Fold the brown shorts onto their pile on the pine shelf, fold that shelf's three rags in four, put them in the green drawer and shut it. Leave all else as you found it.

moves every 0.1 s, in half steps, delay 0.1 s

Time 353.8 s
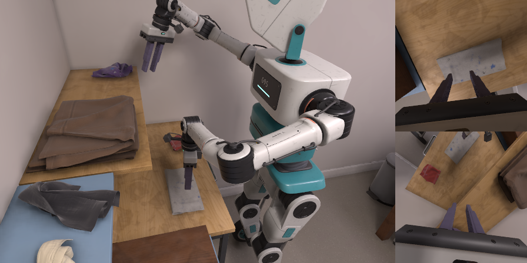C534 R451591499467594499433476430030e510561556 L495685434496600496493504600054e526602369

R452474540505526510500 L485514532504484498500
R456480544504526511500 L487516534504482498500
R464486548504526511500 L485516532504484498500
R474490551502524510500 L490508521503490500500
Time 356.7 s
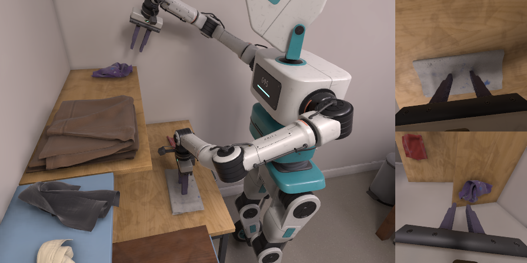C534 R432584546458587525410463477030e516561564 L490703444498600500475500597054e526613381

L500502500500500500495
hold
hold
hold
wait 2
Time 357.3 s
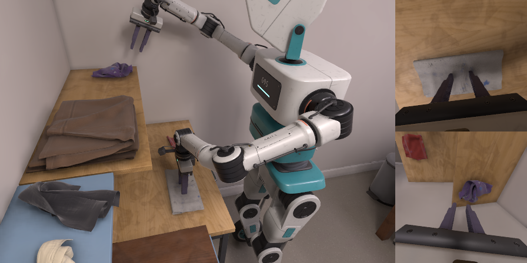C534 R432584546458587525410463477030e516561564 L490703444498600500475500597049e526613381

L501502498500500500492
hold
hold
hold
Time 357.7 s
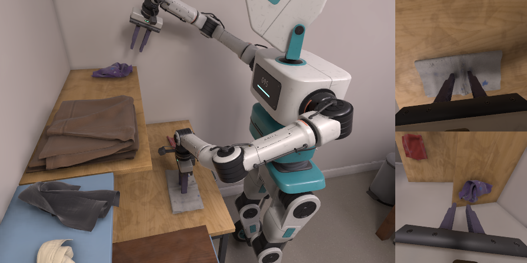C534 R432584546458587525410463477030e516561564 L490703444498600500475500597041e526613381

L500502500501500498493
hold
L500502500500500500500
hold
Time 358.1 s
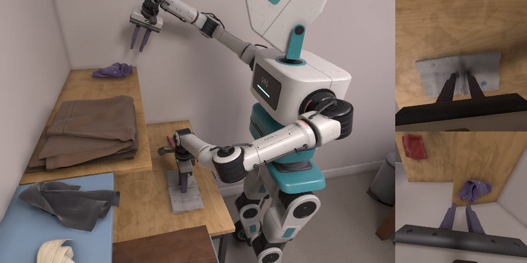C534 R432584545458587525410463477030e516561564 L490703444499600500475499597034e526613381

L500502500500500500493
hold
hold
hold
L500502500500500500493
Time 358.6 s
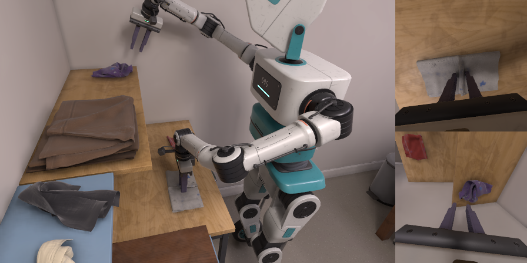C534 R432584546458587525410463477030e516561564 L490703444499600500476500597027e526613381

hold
hold
hold
L500502500500500500493
hold
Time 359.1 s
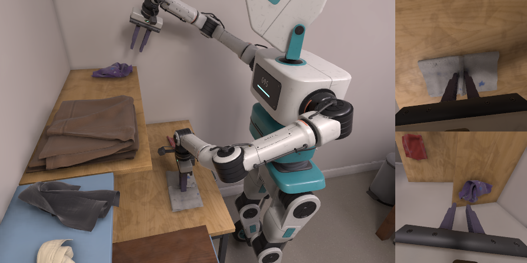C534 R432584546458587525410463477030e516561564 L490703444499600500476500597014e526613381

hold
hold
L500502500500500500494
hold
hold
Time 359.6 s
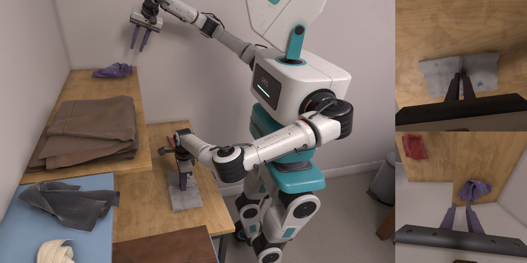C534 R432584546458587525410463477030e516561564 L490703444499600500476500597010e526613381

hold
L500502500500500500495
hold
L500502500500500500495
L500502500500500500495
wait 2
L500480500
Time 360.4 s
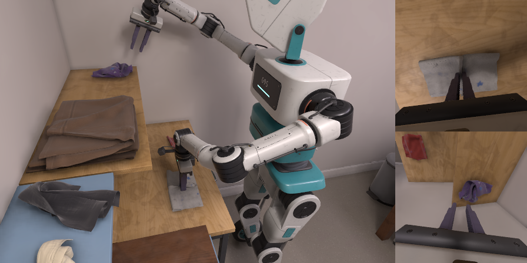C534 R432584546458587525410463477030e516561564 L490703444499600500476500597009e526613381

L500456500
L500444500e492464488
L501442498
L503440497
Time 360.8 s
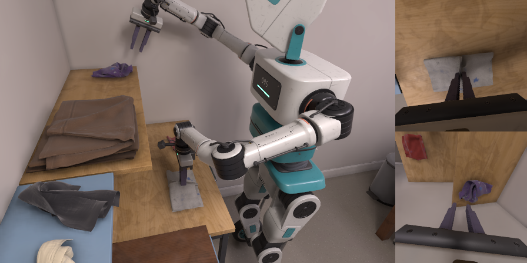C534 R432584546458587525410463477030e516561564 L490692444498600500476500597009e524607378

L503440497
L505442494
L507446492
L508454488498500499500
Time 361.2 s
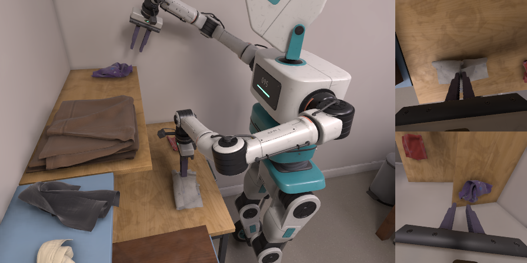C534 R432584546458587525410463477030e516561564 L491679442498600500476499597009e524600375

L510462485494500498500
L515468476491500498500
L522472466490500496500
L527476454490500496500
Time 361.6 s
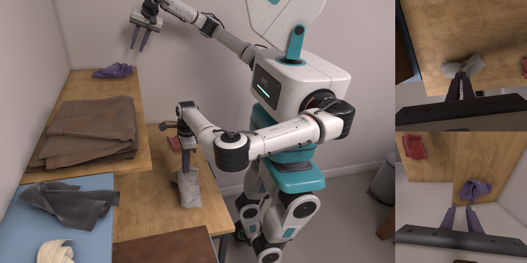C534 R432584546458587525410463477030e516561564 L495672437500600495476505597009e524596372

L527478447489500498500
L531482443487500497500
L531486443488498495500
L530492444488498495500
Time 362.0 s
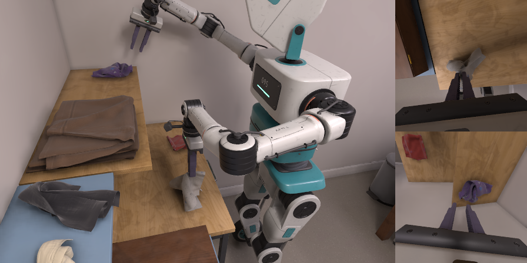C534 R432584546458587525410463477030e516561564 L501668425502599486476513596009e527592365

L529496446487500497500
L529500448485500495500
L528504450484500494500
L526508449483500496500
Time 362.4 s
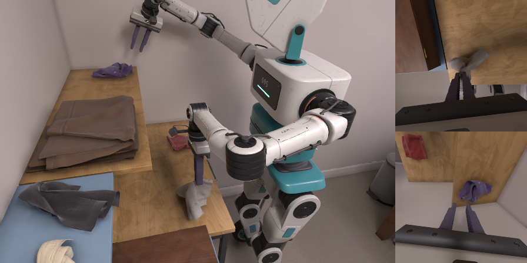C534 R432584546458587525410463477030e516561564 L508668413505597476476524594009e530591360

L525510447484500497500
L526514449484500497500
L526516451485500495500
L515510471490500496500
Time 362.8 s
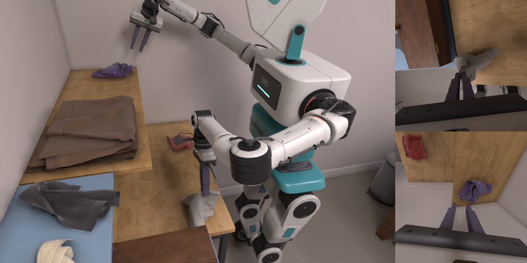C534 R432584545458587525410463477030e516561564 L513670403507594466477534591009e532591357

hold
L500500500
hold
hold
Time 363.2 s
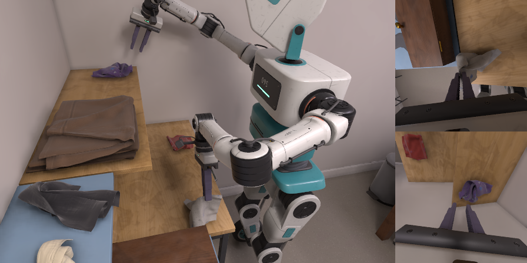C534 R432584546458587525410463477030e516561564 L514671401508593463477538590009e532591356

hold
hold
hold
hold
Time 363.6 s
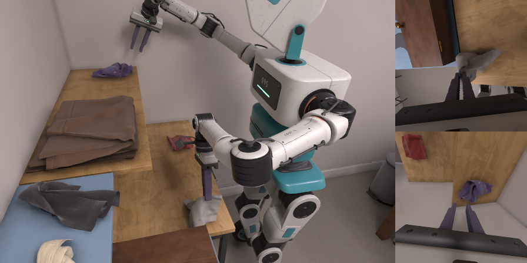C534 R432584546458587525410463477030e516561564 L514671401508593463477537590009e532591356

hold
hold
hold
hold
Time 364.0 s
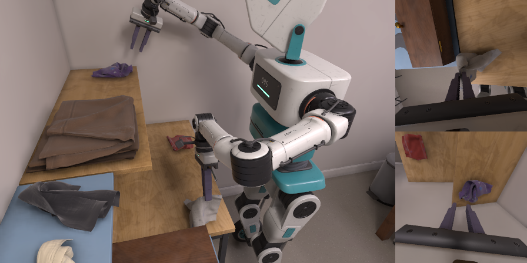C534 R432584546458587525410463477030e516561564 L514671401508593463477537590009e532591356

hold
hold
hold
hold
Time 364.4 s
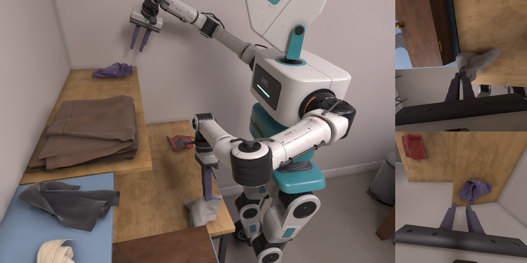C534 R432584546458587525410463477030e516561564 L514671401508593463477537590009e532591356

hold
hold
hold
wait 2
L497480513506500502500
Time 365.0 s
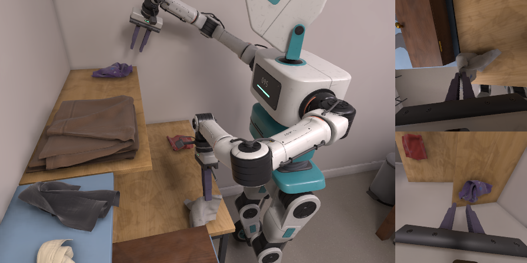C534 R432584546458587525410463477030e516561564 L514671401508593463477537590009e532591356

L492458525512500505500
L491452529513500506500
L489456531513500506500e504472495
L487458534515502505500
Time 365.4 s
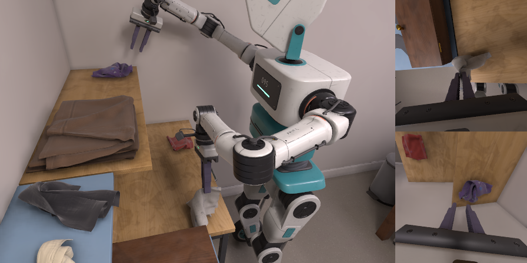C534 R432584546458587525410463477030e516561564 L512663406504596471476529593009e533586355

L488458535515502505500
L488460535513500506500
L487462536513500506500
L486464538512500505500
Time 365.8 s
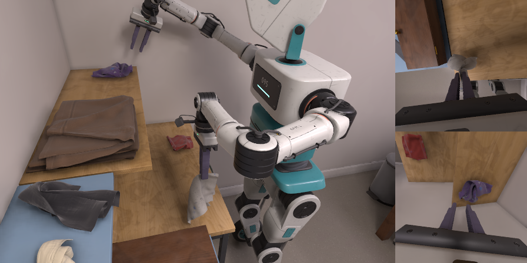C534 R432584545458587525410463477030e516561564 L509653414500598481476518595009e533583355

L484466539510500504500
L486468541509500505500
L485468542509500505500
L483468544510500504500
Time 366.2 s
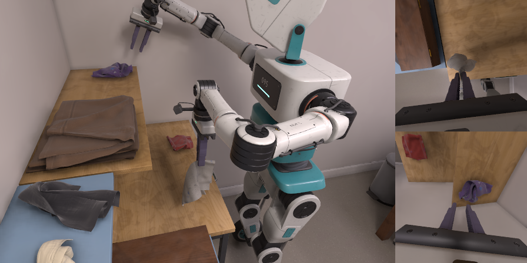C534 R432584546458587525410463477030e516561564 L507647421497599488476511596009e531581358

L483470547512500505500
L482474548510500506500
L482476545509500505500
L489486528
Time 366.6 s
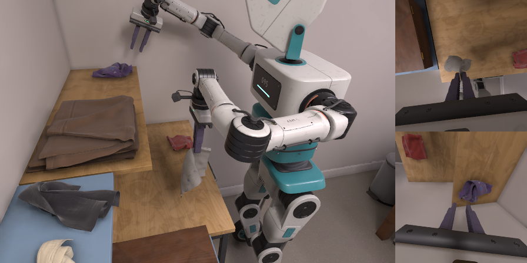C534 R432584545458587525410463477030e516561564 L502639433493600497476502597009e528578364

hold
L500500500502500501500
hold
hold
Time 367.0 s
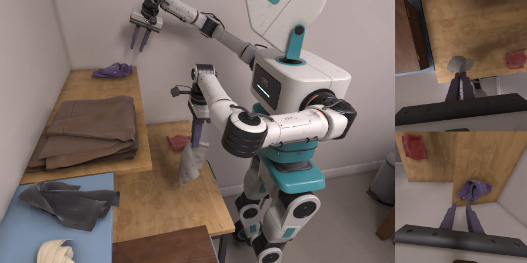C534 R432584545458587525410463477030e516561564 L502638435492600498476500597009e528578364

hold
hold
hold
hold
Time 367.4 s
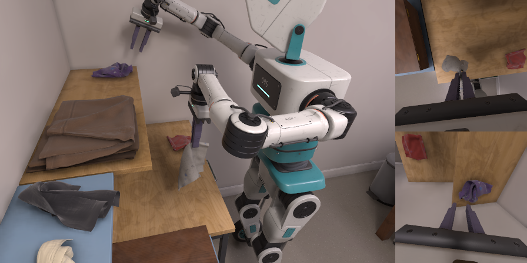C534 R432584546458587525410463477030e516561564 L502638435492600498476500597009e528578364

hold
hold
hold
hold
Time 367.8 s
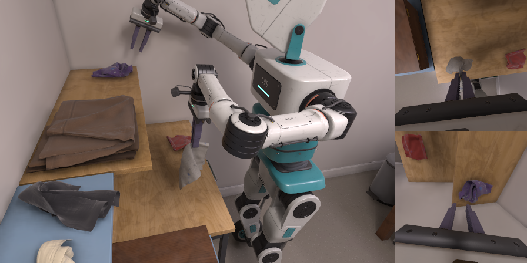C534 R432584546458587525410463477030e516561564 L502638435492600498476500597009e528578364

hold
hold
hold
hold
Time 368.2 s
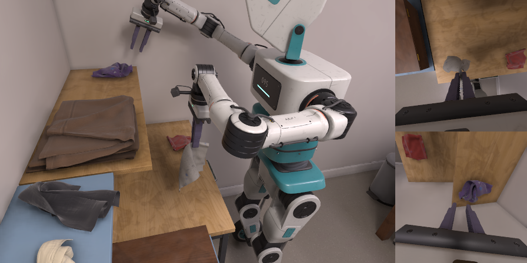C534 R432584546458587525410463477030e516561564 L502638435492600498476500597009e528578364

hold
hold
hold
hold
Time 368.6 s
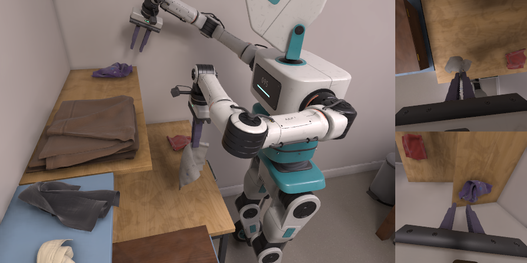C534 R432584546458587525410463477030e516561564 L502638435492600498476500597009e528578364

hold
hold
hold
hold
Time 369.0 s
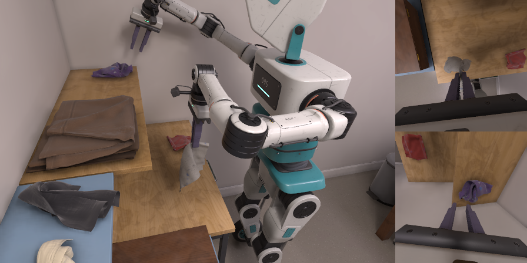C534 R432584546458587525410463477030e516561564 L502638435492600498476500597009e528578364

hold
hold
hold
hold
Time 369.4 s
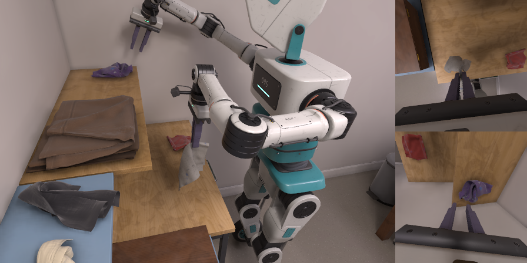C534 R432584546458587525410463477030e516561564 L502638435492600498476500597009e528578364

hold
hold
hold
hold
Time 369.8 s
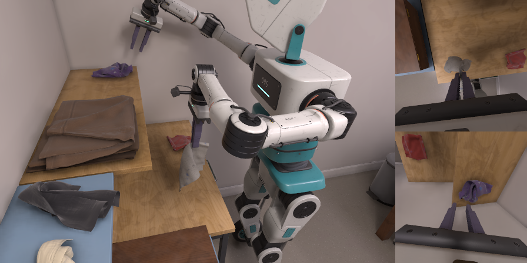C534 R432584546458587525410463477030e516561564 L502638435492600498476500597009e528578364

hold
hold
hold
hold
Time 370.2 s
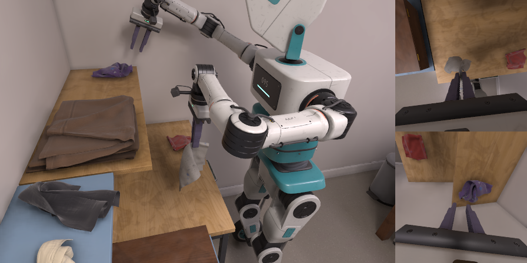C534 R432584546458587525410463477030e516561564 L502638435492600498476500597009e528578364

hold
hold
hold
hold
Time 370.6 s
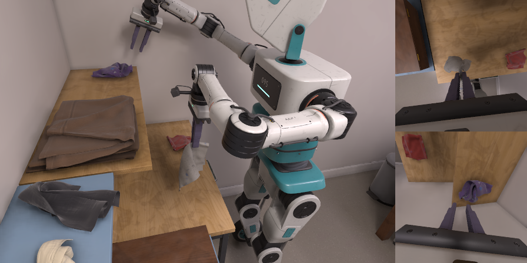C534 R432584546458587525410463477030e516561564 L502638435492600498476500597009e528578364

hold
hold
hold
hold
hold
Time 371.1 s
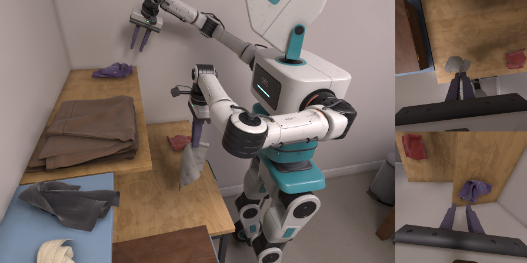C534 R432584546458587525410463477030e516561564 L502638435492600498476500597009e528578364

hold
B493500500
B480500500
B464500500
B453500500
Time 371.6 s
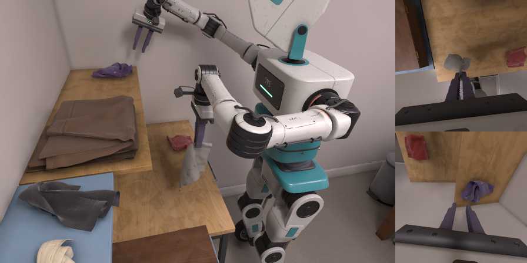C534 R439585547458587525410463477030e524561566 L509639437492600498476500597009e536578366

L504496501 B448500500
B450500500
B458500500
B472500500
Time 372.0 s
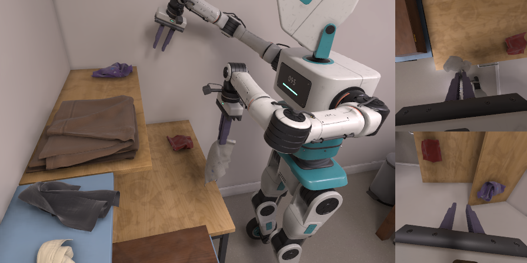C534 R460584551458587525410463477030e541561569 L529638441491600498476500597009e553578369

L496502499 B488500500
hold
hold
hold
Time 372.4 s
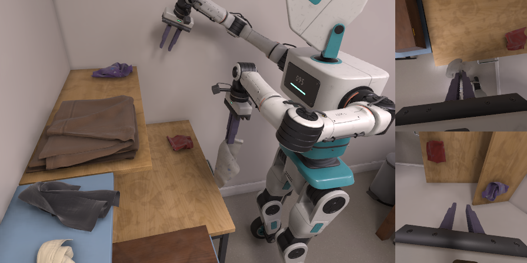C534 R464585552458587525410463477030e548561571 L533638441492600498476500597009e560578371

hold
hold
hold
hold
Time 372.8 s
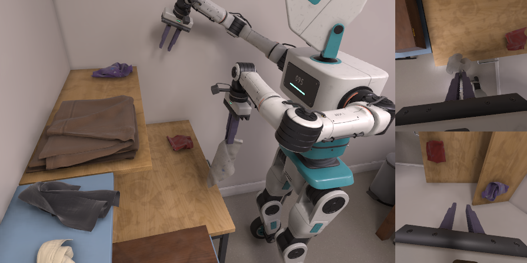C534 R464584552458587525410463477030e548561571 L533638441492600498476500597009e560578371

hold
R497504463497498497500 L492496493502488501500
R495508427492498493503 L486492488503478500500
R495512414492498493500 L483490483504474501500
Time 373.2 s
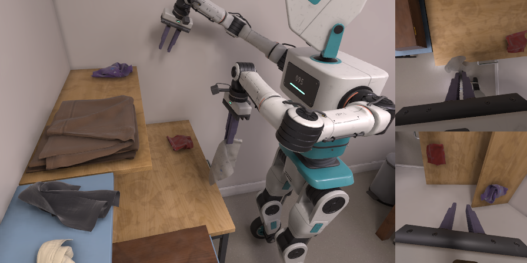C534 R464585544460589522409464478030e546560567 L532637440492600499468499595009e560577370

R498514416492496493504 L483490483503474503500
R502518422492496493500 L486490485502474501500
R503520423491496492500 L486492485503474500500
R507522424488496492500 L483492486504474501500
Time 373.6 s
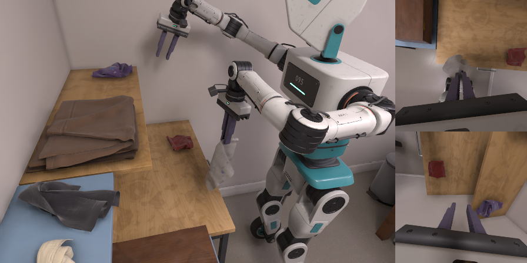C534 R464589526464592516408468477034e540560558 L529635437491600499449496586009e562577368

R512524423487494494500 L482492484503474503500
R517526422484494491500 L485490484502474501500
R523532422478494489503 L485490484503474500500
R526538422474494488500 L483490486504474501500
